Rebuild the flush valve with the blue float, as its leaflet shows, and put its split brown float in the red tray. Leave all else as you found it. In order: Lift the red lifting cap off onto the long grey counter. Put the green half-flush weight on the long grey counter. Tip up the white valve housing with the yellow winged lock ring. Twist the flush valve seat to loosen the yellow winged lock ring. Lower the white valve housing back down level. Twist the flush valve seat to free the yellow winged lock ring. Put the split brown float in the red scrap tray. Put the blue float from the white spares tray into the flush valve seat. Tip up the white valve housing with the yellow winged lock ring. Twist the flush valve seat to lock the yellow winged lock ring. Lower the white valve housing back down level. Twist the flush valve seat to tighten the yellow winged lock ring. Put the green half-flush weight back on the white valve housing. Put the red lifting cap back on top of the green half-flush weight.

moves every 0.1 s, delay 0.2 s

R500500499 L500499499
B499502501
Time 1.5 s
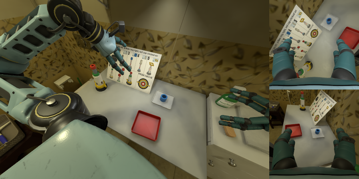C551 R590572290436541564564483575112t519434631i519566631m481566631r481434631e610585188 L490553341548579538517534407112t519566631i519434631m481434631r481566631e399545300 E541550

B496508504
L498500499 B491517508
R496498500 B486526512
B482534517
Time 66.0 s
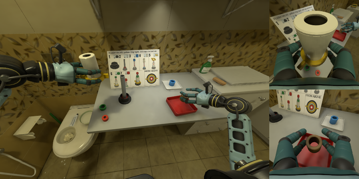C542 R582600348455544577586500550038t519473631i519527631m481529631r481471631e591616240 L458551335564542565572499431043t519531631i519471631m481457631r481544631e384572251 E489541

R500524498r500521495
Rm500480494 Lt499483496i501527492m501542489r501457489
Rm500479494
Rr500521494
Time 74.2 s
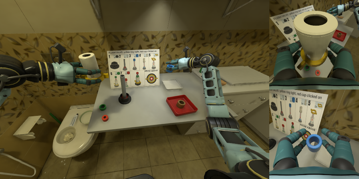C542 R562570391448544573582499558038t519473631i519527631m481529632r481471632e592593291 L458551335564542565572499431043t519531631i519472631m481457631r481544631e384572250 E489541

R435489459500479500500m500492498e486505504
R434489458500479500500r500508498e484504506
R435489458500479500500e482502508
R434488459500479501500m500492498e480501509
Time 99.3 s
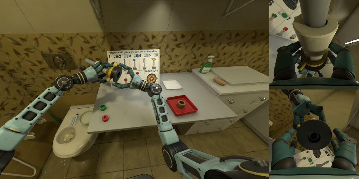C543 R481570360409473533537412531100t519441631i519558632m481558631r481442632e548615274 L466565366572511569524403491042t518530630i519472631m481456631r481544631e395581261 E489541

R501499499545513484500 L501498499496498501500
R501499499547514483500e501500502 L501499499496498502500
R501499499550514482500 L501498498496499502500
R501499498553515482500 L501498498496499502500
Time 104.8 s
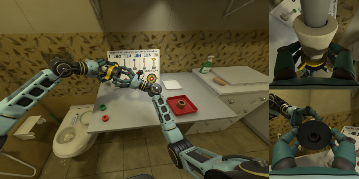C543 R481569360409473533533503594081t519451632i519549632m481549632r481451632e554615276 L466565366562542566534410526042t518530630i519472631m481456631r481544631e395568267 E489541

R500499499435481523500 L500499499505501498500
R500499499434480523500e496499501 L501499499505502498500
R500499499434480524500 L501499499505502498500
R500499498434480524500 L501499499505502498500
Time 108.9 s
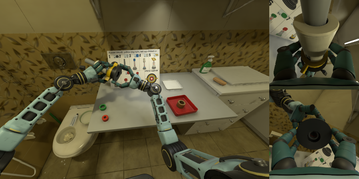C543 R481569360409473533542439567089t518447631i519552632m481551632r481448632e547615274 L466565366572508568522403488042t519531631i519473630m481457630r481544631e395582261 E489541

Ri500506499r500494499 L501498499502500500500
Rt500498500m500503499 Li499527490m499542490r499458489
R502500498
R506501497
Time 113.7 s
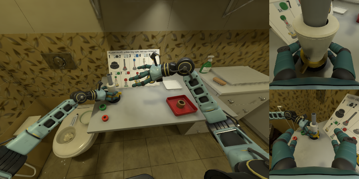C542 R507565351414541532535500594104t518439631i519560631m481560631r481440631e594592290 L465610366564544563571499429041t519530631i519473630m481457630r481544631e399588261 E489541

Li499526491m499542490r499459490
L500500499t500493499i499513497m499522498r499478498
R500499499 Lt499500500i500501500m500500499r500501500
Lt500502500i500498500m500498500r500502500
Lt500504500i500496500m500496500r500504500
Lt500514500i500484500m500491500r500509500
Lt500527500i500469500m500478500r500522500
Lt500522500i500475500m500484501r500517500
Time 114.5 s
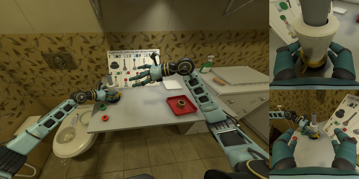C542 R507565351414541532535500594104t518439631i519560631m481560631r481440631e594592290 L465610367564544563571499429052t518536631i519467631m481452630r481548631e399589261 E489541

Li500485499m500494500r500507499
Lt500503500m500505500r500496499
Li500499500r500493500
Lr500495500
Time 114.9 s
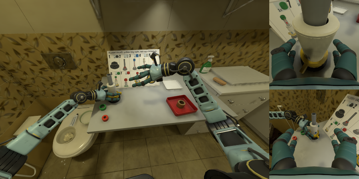C542 R507565351414541532535500594104t518439631i519560631m481560631r481440631e594592290 L465610367564544563571499429098t518557631i519443631m481439631r481562631e399589261 E489541

hold
L496498495
L488496487
L477494475
L465492464
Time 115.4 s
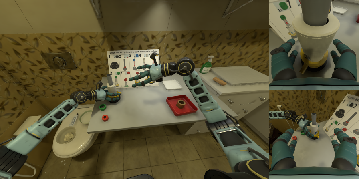C543 R507565351414541532535500594104t518439631i519560631m481560631r481440631e594592290 L465610366564544563571499429098t518557631i519443631m481443631r481557631e398588260 E489541

L460491457499504502500
L460491456497509504500
L467493459495516507500
L475494465494520509500
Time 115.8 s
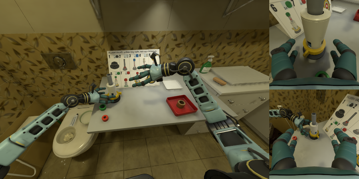C542 R507565351414541532535500594104t518439631i519560631m481560631r481440631e594592290 L455608356564545563570500429098t518557631i519443631m481443631r481557631e389586249 E489541

L482496471493523511500
L487496476493524511500
L491497480494522510500
L494498485495518508500
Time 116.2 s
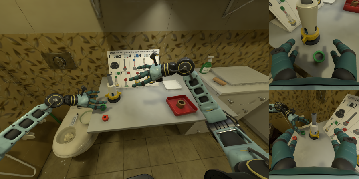C542 R507565351414541532535500594104t518439631i519560631m481560631r481440631e594592290 L447607346569555547555501417098t518557631i519443631m481443631r481557631e386582247 E489541

L496498490496513506500
L498499493497508504500
hold
hold
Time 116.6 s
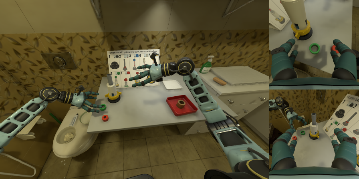C542 R507565351414541532535500594104t518439631i519560631m481560631r481440631e594592290 L445607341572562531539501408098t518557631i519443631m481443631r481557631e387580250 E489541

L500499499500501501500
hold
hold
hold
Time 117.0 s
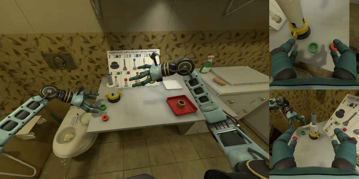C542 R507565351414541532535500594104t518439631i519560631m481560631r481440631e594592290 L445607340572564528537500407098t518557631i519443631m481443631r481557631e387580251 E489541

hold
L505506501t500495500i500506500m500506500r500495500
L510514504t500489500i500512500m500512500r500489500
L516522506t500489500i500512500m500512500r500489500
L518525507t500489500i500510500m500510500r500489500
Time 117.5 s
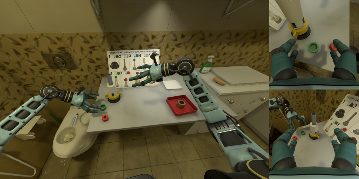C542 R507565351414541532535500594104t518439631i519560631m481560631r481440631e594592290 L446608341571564528536500407089t518553631i519447631m481448631r481553631e388580251 E489541

L517524507500500500500t500494500i500510500m500510500r500490500
L514520505i500504500m500503500r500497500
L509513503500500500500t500493499i500512499m500512499r500488499
L506508501t500499500i500499500m500499500r500500499
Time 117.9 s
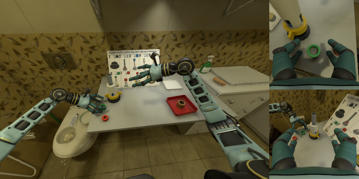C542 R507565351414541532535500594104t518439631i519560631m481560631r481440631e594592290 L451615343572564528536500407068t518543631i519459631m481459631r481542631e391584254 E489541

Lr500501500
hold
hold
hold
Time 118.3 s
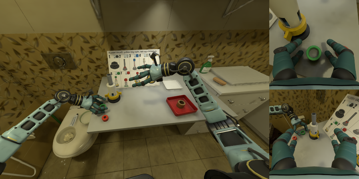C542 R507565351414541532535500594104t518439631i519560631m481560631r481440631e594592290 L452618344572564528536500407066t518541631i519459631m481459631r481541631e392585255 E489541

hold
Lt500495500i500506500m500506500r500494500
Lt500489500i500512500m500512500r500488500
Lt500489500m500512500
Lt500488500i500512500m500512500r500488500
Lt500493498i500510498m500510498r500490498
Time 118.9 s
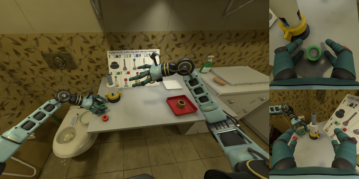C542 R507565351414541532535500594104t518439631i519560631m481560631r481440631e594592290 L452618344572564528536500407050t518533632i519467631m481467631r481533631e392585255 E489541

Lt500496500i500504500m500504500r500496500
Lt500493498i500510497m500511497r500489497
Lt500487496i500520494m500523493r500477493
L500497499t500484494i500524491m500528490r500472490
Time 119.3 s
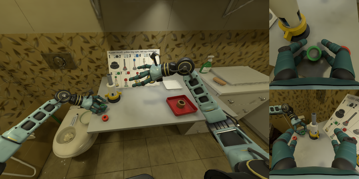C542 R507565351414541532535500594104t518439631i519560631m481560631r481440631e594592290 L452618344572564528536500407034t518525631i519475630m481472631r481528631e392585255 E489541

L500486499t500505502i500494502m500502500r500498500
L500472500
L500454501m500503500r500497500
L501440502500499500500m500504500r500496500
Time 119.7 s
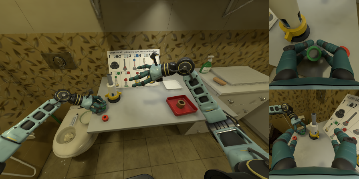C542 R507565351414541532535500594104t518439631i519560631m481560631r481440631e594592290 L452615344572564528536500407021t518521630i519483629m481472631r481528631e391584255 E489541

L502430505500497500500m500505500r500495500
L503426509500495500500
L504425514500492500500m500506499r500494499
L506427519500489500500i500499500
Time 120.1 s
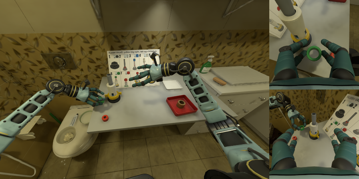C542 R507565351414541532535500594104t518439631i519560631m481560631r481440631e594592290 L452596345571564530538500408034t518525631i519475631m481472632r481528632e390577258 E489541

L507429525500487500500m500507499r500493499
L508433528500485500500
L507445526500486500500m500508499
L506458521501488500500r500492498
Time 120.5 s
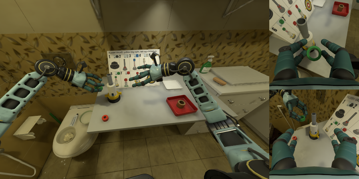C542 R507565351415541532535500594104t518439631i519560631m481560631r481440631e594592290 L454572354566565539551500414035t518525631i519475631m481472632r481528632e393568266 E489541

L504474514501492500500m500508498
L502485508501495499500m500509498r500491498
Lr500491498
L501496501
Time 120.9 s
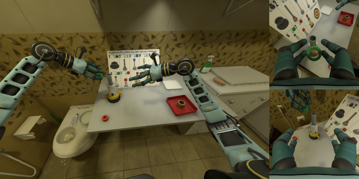C543 R507565351414541532535500594104t518439631i519560631m481560631r481440631e594592290 L455564358562564544558500418035t518525631i519474631m481472632r481528632e396563270 E489541

Lm500510498r500490498
Lm500510497r500490497
hold
Lm500511497r500489497
hold
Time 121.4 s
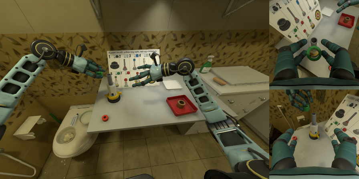C543 R507565351414541532535500594104t518439631i519560631m481560631r481440631e594592290 L456563359562564545559500419035t518525631i519474631m481473631r481527631e397563270 E489541

hold
Lm500512497r500488497
hold
L499500499
Lm500513497r500487497
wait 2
Lm500514497r500486497
L500499498
hold
L501499499m500515496r500485497
L509499505
L518498512
L527497519500499501500r500484496
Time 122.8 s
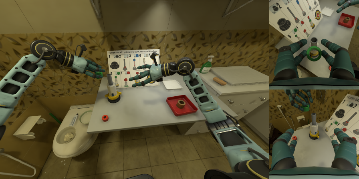C542 R507565351414541532535500594104t518439631i519560631m481560631r481440631e594592290 L455563359562564545559500419035t518525631i519474631m481473631r481527631e397563271 E489541

L531498521m500516496
L527501518
L519506512r500483496
L511510506m500517496
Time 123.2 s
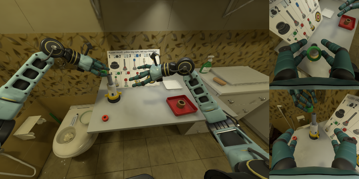C543 R507565351415541532535500594104t518439631i519560631m481560631r481440631e594592290 L463563365562564545559500419035t518525631i519474631m481473631r481527631e404561276 E489541

L505514502r500483495
L501520500
L500526499r500482495
L499534499m500518495
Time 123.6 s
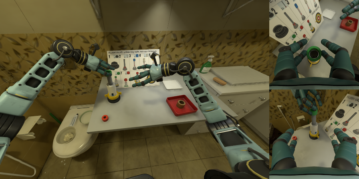C543 R507565351414541532535500594104t518439631i519560631m481560631r481440631e594592290 L467566367562564545559500419035t518525631i519474631m481473631r481527631e405562278 E489541

L500538499
L500537499
L500531499m500519495
L500520498r500482495
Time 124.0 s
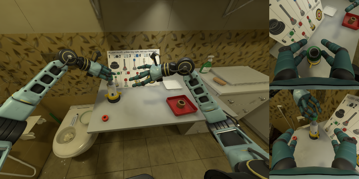C543 R507565351414541532535500594104t518439631i519560631m481560631r481440631e594592290 L467576367562564546559500420035t518525631i519474631m481473631r481527631e404567276 E489541

Lr500481494
Lm500520494
hold
hold
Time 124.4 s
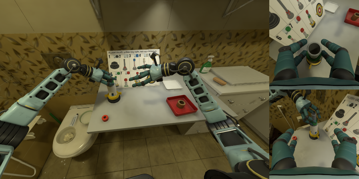C543 R507565351414541532535500594104t518439631i519560631m481560631r481440631e594592290 L467582367562564545559500419035t518525631i519474631m481473631r481527631e404570275 E489541

hold
Lt500512500i500488500m500509497r500493497
Lt500513500m500506497r500495497
Li500489500m500504497r500497497
Lm500502498r500498498
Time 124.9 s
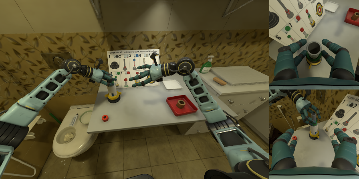C543 R507565351414541532535500594104t518439631i519560631m481560631r481440631e594592290 L467583367562564545559500419050t518534632i519467631m481473631r481528631e404570275 E489541

Lm500500499r500500499
Lm500498500r500502500
Lm500496501r500503501
Lm500495501r500504501
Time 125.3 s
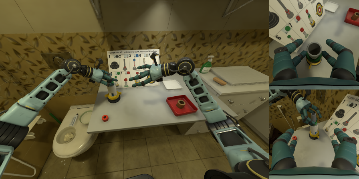C543 R507565351414541532535500594104t518439631i519560631m481560631r481440631e594592290 L467583367562564545559500419059t518538631i519462631m481471630r481529629e404570275 E489541

Lm500493501r500507501
Lm500493501r500507501
L495499496
L487498489
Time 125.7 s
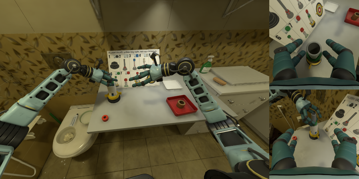C543 R507565351414541532535500594104t518439631i519560631m481560631r481440631e594592290 L467583367562564545559500419060t518538631i519462631m481465631r481535631e404570275 E489541

L476499479
L467500468500501500500
L466507458500504500500
L473517450500507500500
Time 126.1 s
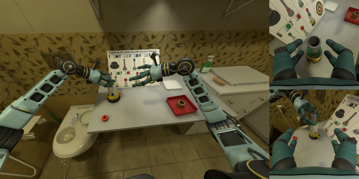C543 R507565351414541532535500594104t518439631i519560631m481560631r481440631e594592290 L461582363561564546559500420060t518538631i519462631m481462631r481538631e398571270 E489541

L483526445500509500500
L490532443499511500500e473510455
L495535442499512500500
L497537441499512500500
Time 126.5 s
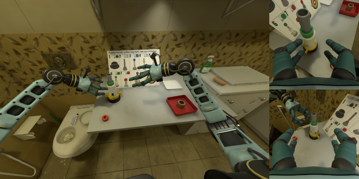C542 R507565351414541532535500594104t518439631i519560631m481560631r481440631e594592290 L454589348564564542554501416060t518538631i519462631m481462631r481538631e389574257 E489541

L498537442499512500500
L498535444499512500500
L498530451499511500500
L499524462499508500500
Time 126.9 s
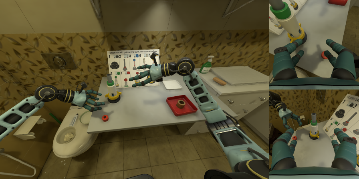C542 R507565351414541532535500594104t518439631i519560631m481560631r481440631e594592290 L453600331569564534544501410060t518538631i519462631m481462631r481538631e382576244 E489541

L500516474499506500500
L500510485
hold
L500502496
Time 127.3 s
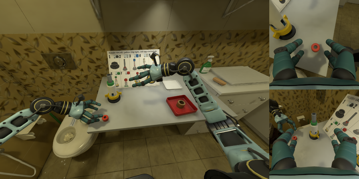C542 R507565351414541532535500594104t518439631i519560631m481560631r481440631e594592290 L453606321571564529537501407060t518538631i519462631m481462631r481538631e380575237 E489541

hold
L500500498
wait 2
L506507501
L511515503
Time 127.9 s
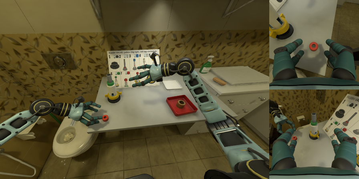C542 R507565351414541532535500594104t518439631i519560631m481560631r481440631e594592290 L453607320571564528536500407060t518538631i519462631m481462631r481538631e380575236 E489541

L517522506
L519526507
L518524507
L515520505
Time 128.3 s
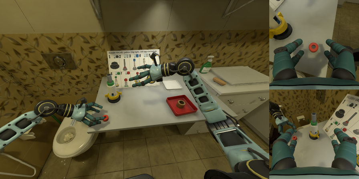C542 R507565351415541532535500594104t518439631i519560631m481560631r481440631e594592290 L456611322571565528536500407060t518538631i519462631m481462631r481538631e382578239 E489541

L510513503
L506508501
L503504500
hold
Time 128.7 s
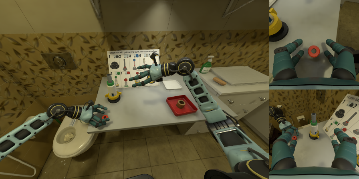C542 R507565351414541532535500594104t518439631i519560631m481560631r481440631e594592290 L460617323571564527536500407060t518538631i519462631m481462631r481538631e384581241 E489541

hold
hold
L501499499500501499500t500494500i500506500m500506500r500494500
Lt500488500i500512500m500512500r500488500
Lt500488500i500512500m500512500r500488500
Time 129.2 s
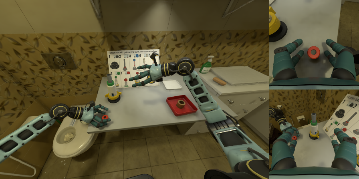C542 R507565351414541532535500594104t518439631i519560631m481560631r481440631e594592290 L460618323571565528536500407060t518538631i519462631m481462631r481538631e384582241 E489541

Lt500488500i500512500m500512500r500488500
Lt500493498i500510498m500510498r500490498
Lt500496500i500504500m500505500r500496500
Lt500493498i500510497m500511497r500489497
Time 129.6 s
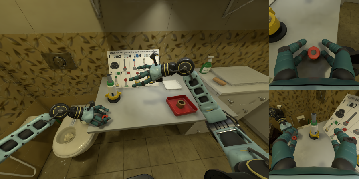C542 R507565351414541532535500594104t518439631i519560631m481560631r481440631e594592290 L461618323572564527535500406033t518524631i519475631m481475631r481525631e384582241 E489541

Lt500487496i500519493m500523492r500478492
L500497499t500484494i500524490m500528489r500472489
L500486499t500505502i500494502m500502500r500497500
L500471499m500502500
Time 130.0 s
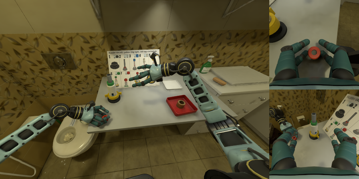C542 R507565351414541532535500594104t518439631i519560631m481560631r481440631e594592290 L461618323572564527535500406009t518514628i519489627m481477631r481524631e384582241 E489541

L499453501500499500500r500496500
L499438503
L498429510500497500500m500504499r500494499
L498427518500496500500m500505499r500494499
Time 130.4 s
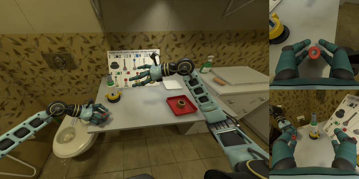C542 R507565351414541532535500594104t518439631i519560631m481560631r481440631e594592290 L460609324572564527536500407024t518521631i519481630m481476632r481525632e383579242 E489541

L496429528500494500500r500493499
L495433536500492500500m500506499e511480537
L493440545500490500500m500507499r500493499e515479540
L493446552501488500500r500492499
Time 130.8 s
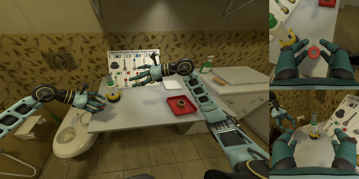C542 R507565351415541532535500594104t518439631i519560631m481560631r481440631e594592290 L459588330570564530540500408026t518521631i519479631m481476632r481524632e385573251 E489541

L492452557501487500500m500508498r500492498
L492458557501487500500r500491498
L493467549501488500500m500509498
L495476537501491500500r500491497
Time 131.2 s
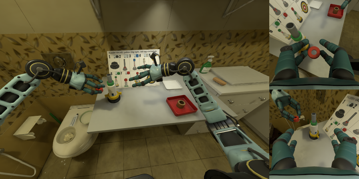C542 R507565351415541532535500594104t518439631i519560631m481560631r481440631e594592290 L457571346567564538550499413026t518521631i519479631m481476632r481524632e391567263 E489541

L497485523501493500500m500510498r500490497
L498491512m500510497
L499496505m500511497r500490497
L499498502
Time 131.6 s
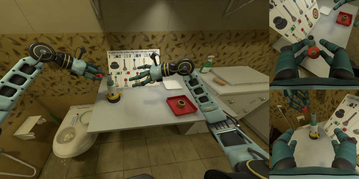C543 R507565351414541532535500594104t518439631i519560631m481560631r481440631e594592290 L455564357563564544558499418026t518521631i519479631m481476632r481523632e395562269 E489541

Lm500512497r500489497
Lm500512496r500489496
hold
Lm500513496r500488496
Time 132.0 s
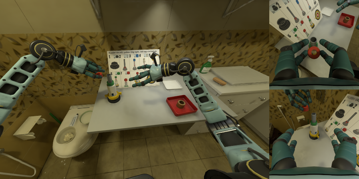C543 R507565351414541532535500594104t518439631i519560631m481560631r481440631e594592290 L455563358562564545559500419026t518521631i519479631m481476632r481524632e396562270 E489541

hold
Lm500513496r500487496
L501500500r500486496
L508499505m500514496
L517499511
L525498518500500501500r500485496
L528499521
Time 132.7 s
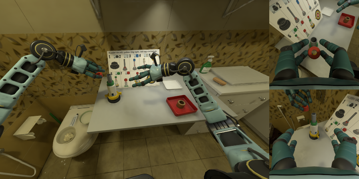C542 R507565351414541532535500594104t518439631i519560631m481560631r481440631e594592290 L457563360562564545559500419026t518521631i519479631m481477631r481524631e397562271 E489541

L526501518m500515496r500484495
L520505513
L512509507
L505511503r500483495
